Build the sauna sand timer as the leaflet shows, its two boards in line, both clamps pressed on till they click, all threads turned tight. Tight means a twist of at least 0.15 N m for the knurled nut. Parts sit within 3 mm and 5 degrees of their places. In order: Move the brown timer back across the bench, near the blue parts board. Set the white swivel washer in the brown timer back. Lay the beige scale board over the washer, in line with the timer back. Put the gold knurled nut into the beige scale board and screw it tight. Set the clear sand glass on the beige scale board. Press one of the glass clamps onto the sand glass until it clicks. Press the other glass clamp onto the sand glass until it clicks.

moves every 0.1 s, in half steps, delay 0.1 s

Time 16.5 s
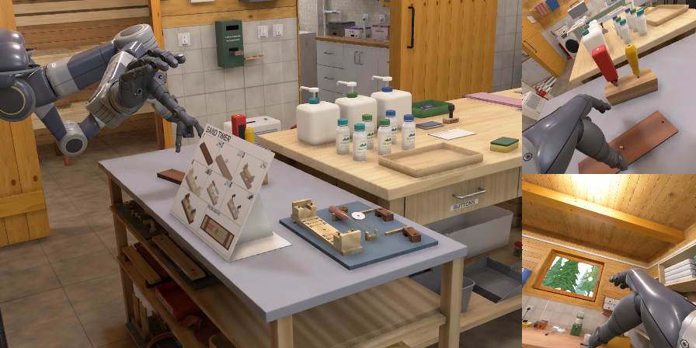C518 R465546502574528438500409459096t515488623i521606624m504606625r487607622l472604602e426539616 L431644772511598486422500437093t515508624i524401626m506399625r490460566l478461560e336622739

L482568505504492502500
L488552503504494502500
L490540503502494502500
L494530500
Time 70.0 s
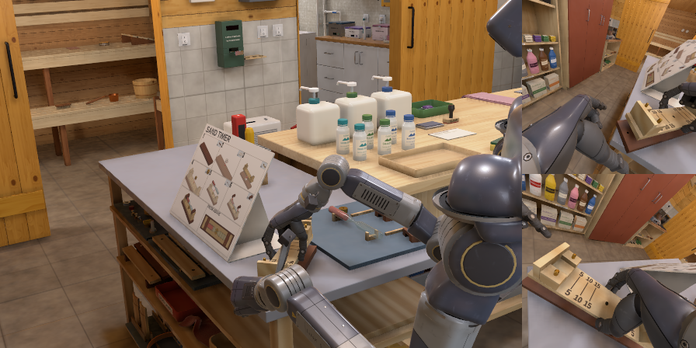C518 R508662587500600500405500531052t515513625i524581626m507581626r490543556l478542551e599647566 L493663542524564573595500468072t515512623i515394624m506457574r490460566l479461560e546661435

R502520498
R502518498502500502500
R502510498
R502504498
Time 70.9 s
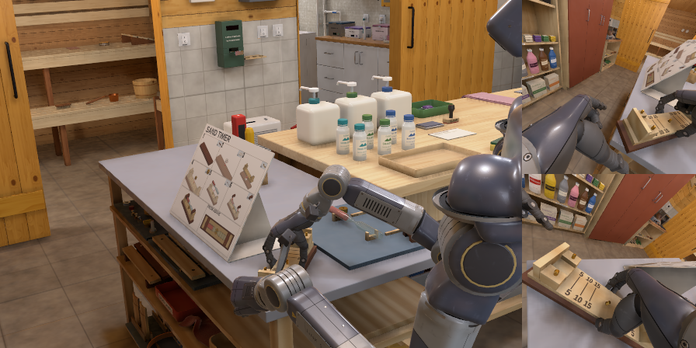C518 R508667586500600500405500531052t515513625i524581626m507581626r490543556l478542551e601650564 L493663542524564573595500468072t515512623i515394624m506457574r490460566l479461560e546661435

Rt500498500i500501500m500501500 L521510555i500505501
R500494500t500498500i500503500m500503500 L521510551500500502500t500494500i500508500
R502480498t500497500i500504500m500504500 L516510537t500493500
R506466500502502504500t500494500i500507500m500507500r500499502l500499501 L511510521t500493500i500506500
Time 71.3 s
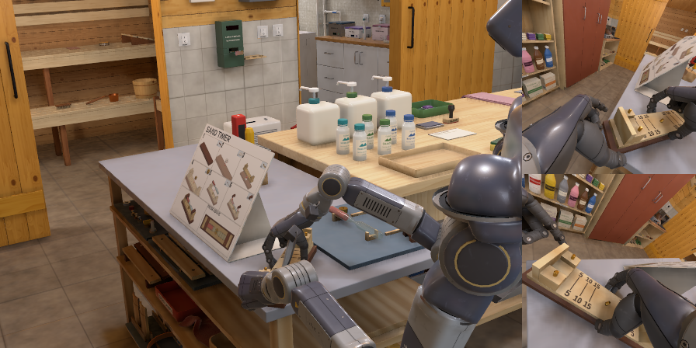C518 R508666587500600500405500531057t515510625i524582626m507582626r490543556l478542551e601650564 L496666553524564573595500468057t515502624i515402625m506457574r490460566l479461560e542659440

R523454511509506512500t500495500i500505500r500497503l501498505 L505510510t500493500i500507500
R541450526513510519500m500503500r500498506l500499504 L502510502t500493500i500507500
R558456543515512525500r500499504l501498504 Lt500494500i500507500
R567466554518512527500l501499504 L502500498t500495500i500507500
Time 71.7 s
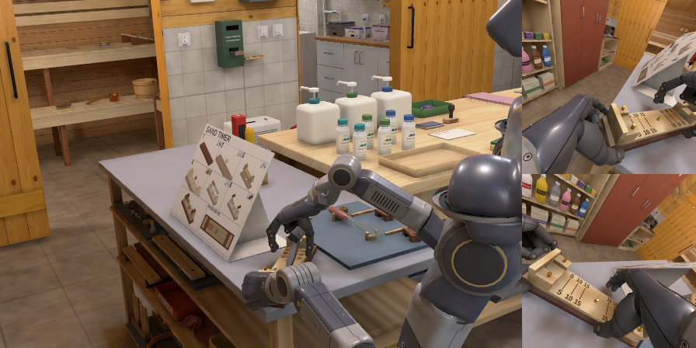C518 R512657590491599506407490535068t515505625i524588626m507589626r490540559l478540554e604651563 L497669556524564573595500468044t515493624i515412625m506457574r490460566l479461560e541659441

R568474562518514527500r500500502l501499504e558530459 Lt500495500i500507500
R566482566516514527500r500500502l500500503 Li500506500
R564486571516512527500r500500502l500500502 Lt500501500i500501500
R562490577514512527500r500500502 Lt500493500i501507500m500500499r500500499l500500499
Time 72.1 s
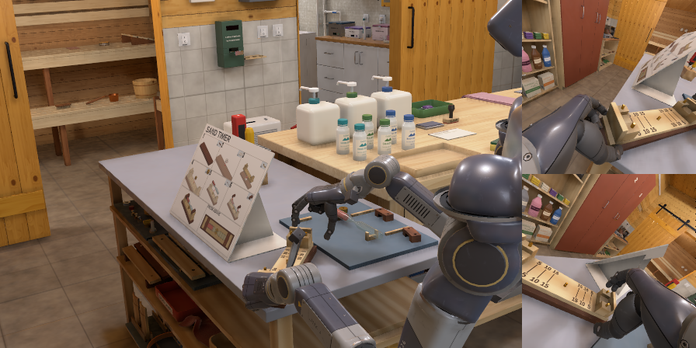C518 R526651604472594520416466542068t515505625i524589626m507589626r490540563l479539558e617658554 L498669556524564573595500468036t515489624i515418625m506457574r490460566l479461560e542659441

R559492581511514525500r500500502 Lt500485499i501515499m500500497r500500497l500500498
R555494583507514522500r500500502 Lt501479497i502520497l501500497
R551496587501512514500 Lm500500497r500500497
R545496592492512502500 Lt501478497i502521497m500500497r500500497l501499497
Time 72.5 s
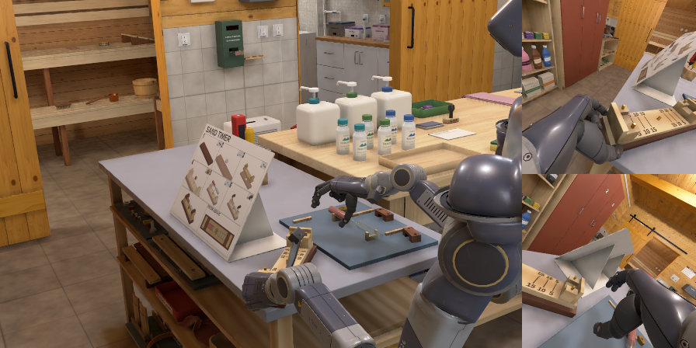C518 R538649623457585531429447546068t515505625i524589626m507589626r490540565l478539559e622661547 L498669556524564573595500468034t516488624i515420625m506457572r490460564l479461558e542659441

R539496594485514491500e504468578 Lm500500497
R533498594481514485500 Lm500500497r500500497l500500498
R529500595477514481500 Lm500500497r500499497l500500498
R521502593477514477500
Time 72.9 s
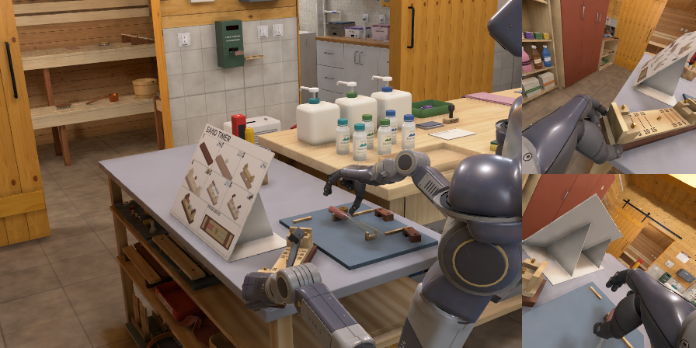C518 R547649644464589527432455558068t515505625i524589626m507589626r490540566l479539559e623654562 L497669556524564573595500468034t516487624i516420625m506457568r490460561l479460555e542659441

R517506593479514475500 Lm500500497r500499497l500499498
R513512591479512477500
R508516582481512477500
R504520570485512479500 Lm500499498r500499499l500499499
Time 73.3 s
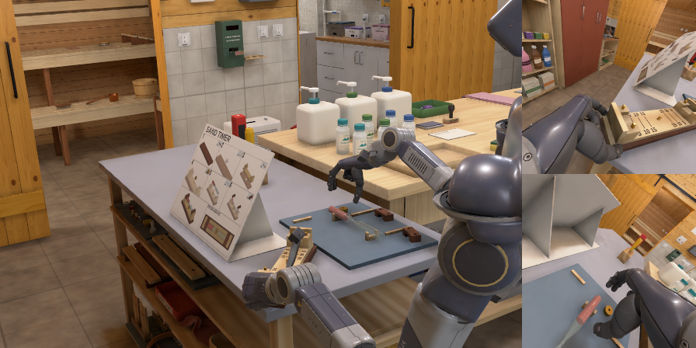C518 R552652665482598512432479570068t515505625i524589626m507589626r490540566l479539559e618638582 L498669556524564573595500468034t515487624i516420625m506457565r490459557l478460552e542659441

R501524554489510483500
R500526538491508486500
R497526520493506488500 Lm500499499r499499499l500499499
R498524508496504492500
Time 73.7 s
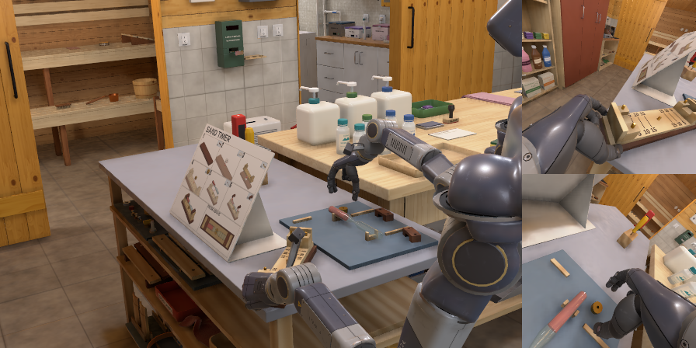C518 R553657678496600502436496577068t515505625i524589626m507589626r490540566l479539559e610622591 L498669556524564573595500468034t515487624i516420625m506456563r490458556l478459551e542659441

R500520500
R500514498
R502508496
hold
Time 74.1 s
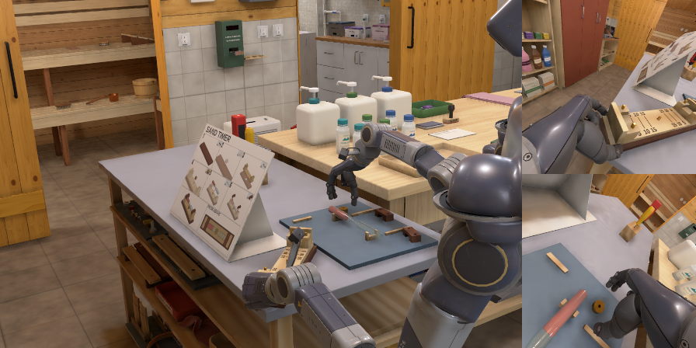C518 R553662679500600499437500578068t515505625i524589626m507589626r490540566l479539559e607619592 L498669556524564573595500468035t515487624i515420625m506455563r490458556l478458551e542659441

R502498498
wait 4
R500496496 L500500498
hold
hold
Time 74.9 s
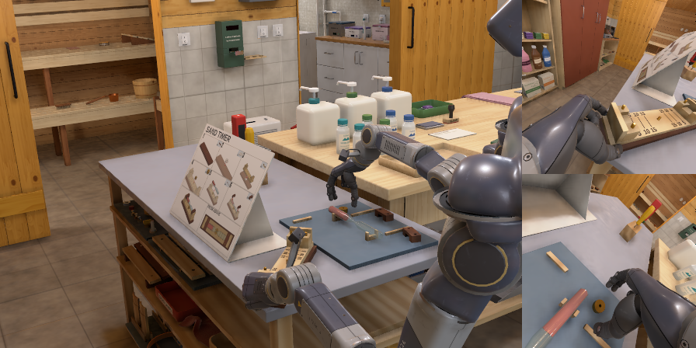C518 R553662679499600500437500578068t515505625i524589626m507589626r490540566l479539559e607620592 L498669556524564573595500468035t516487624i516420625m506455563r490458556l478458551e542659441

L500500500
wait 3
R500506496t500503500i500496500m500495500
R500514494
R502518494t500504500m500495500
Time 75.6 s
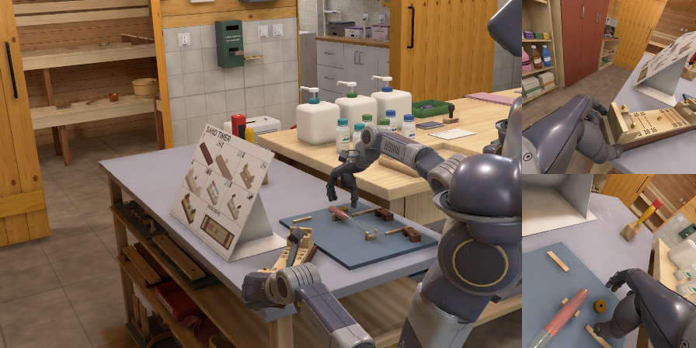C518 R553663679499600499437500578065t515506625i524587626m507586626r490540566l479539559e607620592 L497669556524564573595500468035t515487624i516420625m506455563r490458556l478458551e541659441

R502516496t500503500i500496500m500495500
R502518498t500503500i500496500m500494500
R500516498t500503500i500496500m500494500
R500510496t500504500i500496500m500494500
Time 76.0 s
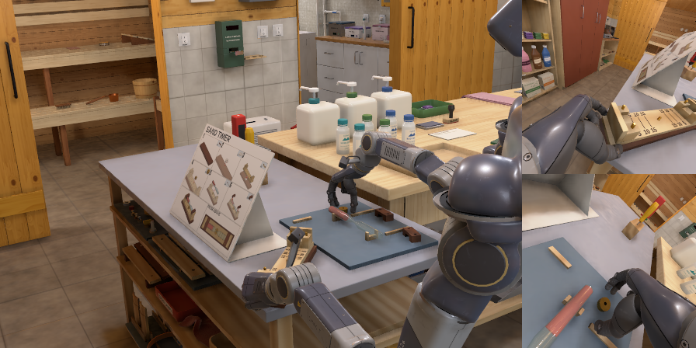C518 R553667679499600500437500578057t515508625i524582626m507580626r490540566l479539559e607621591 L497669556524564573595500468035t515487624i516420625m506455563r490458556l478458551e541659441

Ri500495500m500494500
Ri500495500m500494500
Rt500505500i500494500m500494500
Ri500494500m500494500
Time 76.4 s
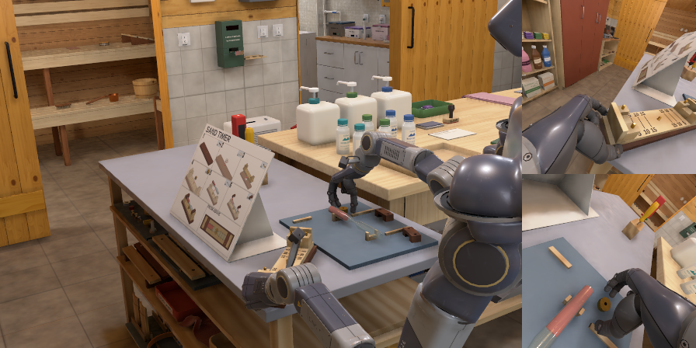C518 R553667678500600499437500578050t515509625i524576626m507572626r490540566l479539559e606621591 L497669556524564573595500468035t516487624i516420626m506455563r490458556l478458551e541659441

Ri500494500m500493500
Rt501506500i500494500m500493500
Ri500493500m500493499
Ri500493500m500493499
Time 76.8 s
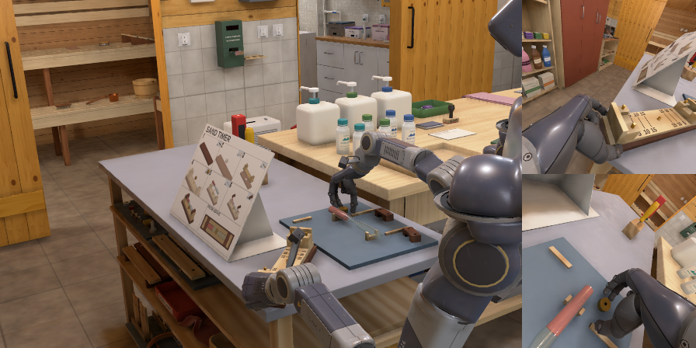C518 R553667678500600499437500578042t514509625i524569626m507564626r490540566l479539559e606621591 L497669556524564573595500468035t516487624i516420626m506455563r490458556l478458551e541659441

Rt501507500i500493500m500493500
Rt500508500i500493500m500494500
Ri500493500m500494500
R502508498502500500500t500509500i500493500m500500499
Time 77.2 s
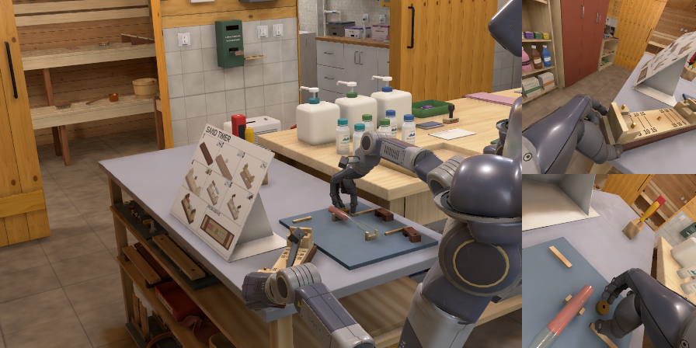C518 R553667678500600499437501578033t514510625i524560626m507557626r490540566l479539559e606621591 L497669556524564573595500468035t516487624i516420626m506455563r490458556l478458551e541659441

Ri500493500
Rt501510500i500493500
Rt501511500
Rt500511500
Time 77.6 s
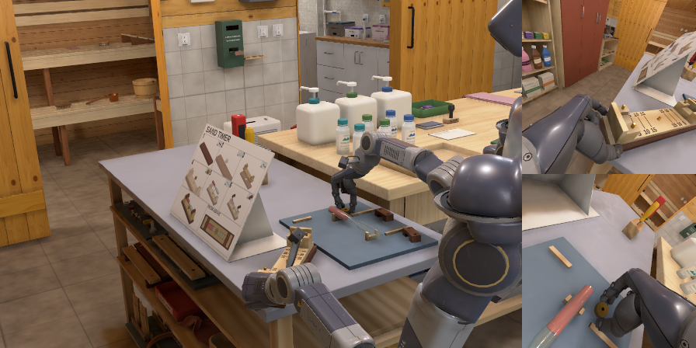C518 R553667678500600499437501578023t515516625i524553626m507557625r490540566l479539559e606621591 L497669556524564573595500468035t516487624i516420626m506455563r490458556l478458551e541659441

R500500498t500507499i499495499m499499500
Rt501512498i498494498m499496499r500500499l500500499
Rt502517497i497491497m499494498r500500497l501500497
Rt502517496i497489496m500494497
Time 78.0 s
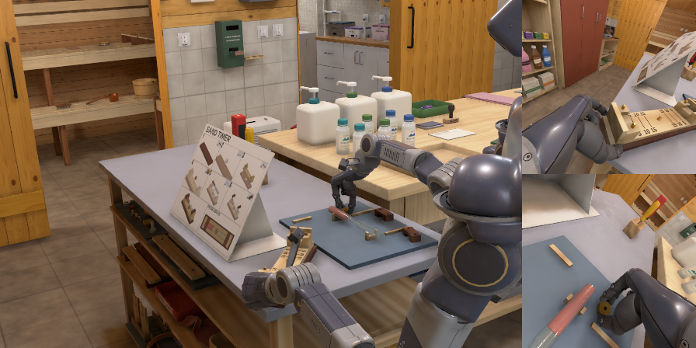C518 R553668678500600500437500578018t514520625i524552626m506555625r490540565l478539559e606622591 L497669556524564573595500468035t516487624i516420626m506455563r490458556l478458551e541659441

Rt503518497i496487495m500494498r500500497
Rr500500497l501501497
Rt503513498i497490496m500497499
Rt504514498r500500497
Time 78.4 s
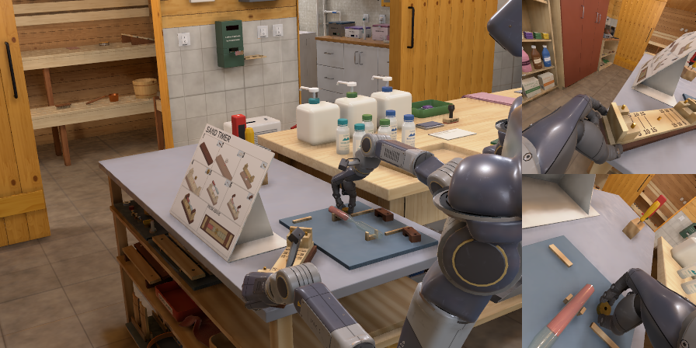C518 R553668678500600500437500578017t513520625i524551626m506553625r490540561l479540555e607622591 L497669556524564573595500468035t516487624i516420626m506455563r490458556l478458551e541659441

Ri498491497r500500497l500500498
Rt503511498i498494498m500498499r500500498 Lt502479497i501521496r500499500
R504498494t501504500i499499500m500499500r500500501l501500500
R508498492t500499500i499501500m500501500l500500501
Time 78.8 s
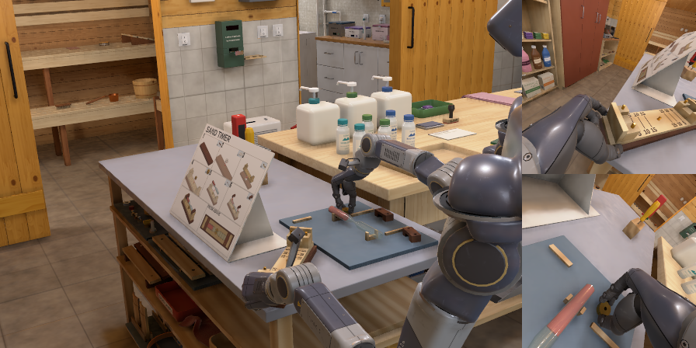C518 R553668678500600500437500578017t513519625i525550626m506554624r491540558l479540553e607622591 L497669556524564573595500468035t516487624i515420625m506455563r490457556l478458551e541659441

R508498492t500498500i499502501m500502500
R508500492t500497500i499503501m500504500l500500501
Rt500495500i500504501m500504500
Rt501492500i500515500m500515500r500500502l500500502
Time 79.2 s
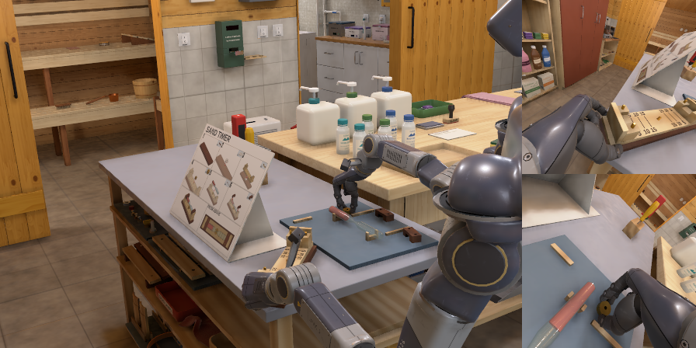C518 R554668677500600500437500578021t513520625i525554627m506557625r491540560l479540554e608624590 L497669556524564573595500468035t516488624i515420625m506455563r490457556l478458551e541659441

Rt502492499i499519497m500512500r500501503l500499503
Ri499517498r500500504
Rt502494500i499506499r499500503l500499502
Rt502494500l500500502
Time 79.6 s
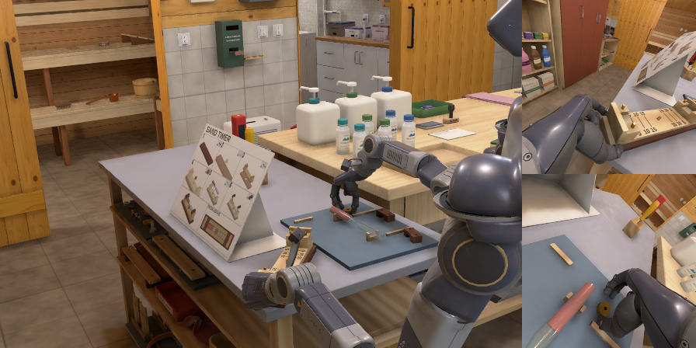C518 R554668677500600500437500578039t514517624i524572625m506569625r491540564l479539557e608624590 L497669556524564573595500468035t516488624i515421625m506455563r490457556l478458551e541659441

Rr500500502
Rt502495501
Rt502496501r500500501
hold
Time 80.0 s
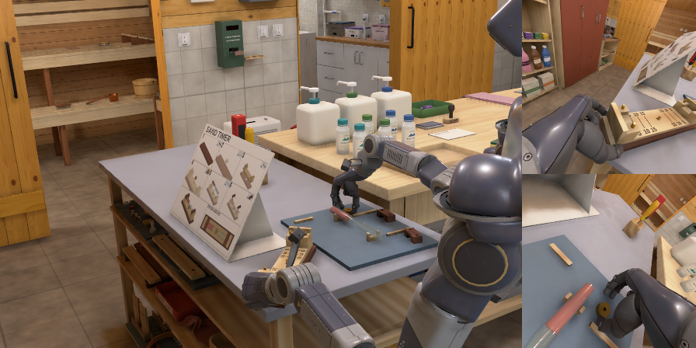C518 R554668677500600500437500578039t515515624i523570626m506570625r490540566l478539559e608624590 L497669556524564573595500468035t516488624i515420625m506455563r490457556l478458551e541659441

hold
hold
Rt502498501
hold
R500498496
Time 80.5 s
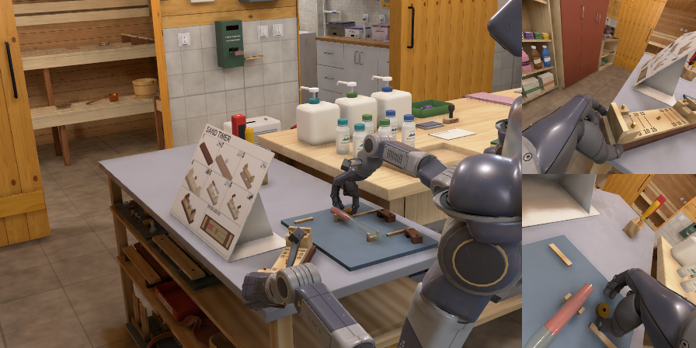C518 R554668677500600500437500578040t515514625i523570626m506570625r490540566l478539559e608624590 L497669556524564573595500468035t516488624i515421625m506455563r490457556l478458551e541659441

Rt501499500
hold
Rt501500500
Rt501500500 Lt500479497
hold
Rt500501499
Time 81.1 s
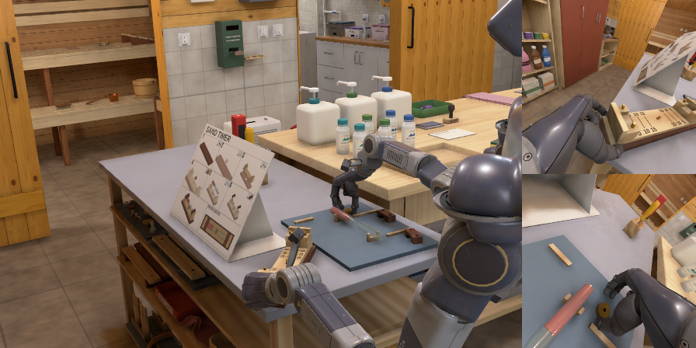C518 R554669677500600500437500578040t516514625i523570626m506570625r490540566l478539559e608624590 L497669556524564573595500468035t516488624i515421625m506455563r490457556l478458551e541659441

hold
Rt499501500
Rt499501500
hold
hold
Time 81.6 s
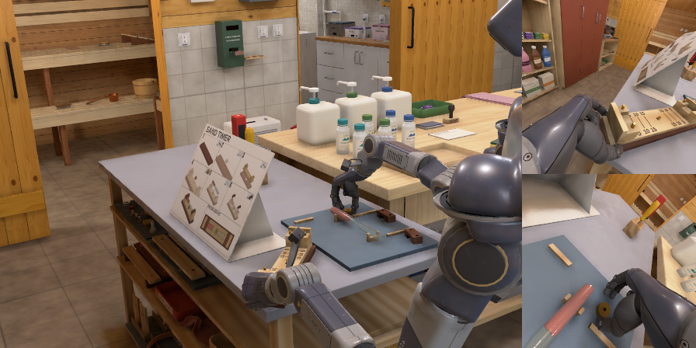C518 R554668677500600500437500578039t515515624i523570626m506570625r490540566l478539559e608624590 L497669556524564573595500468035t516488624i515421625m506455563r490457556l478458551e541659441

hold
hold
hold
hold
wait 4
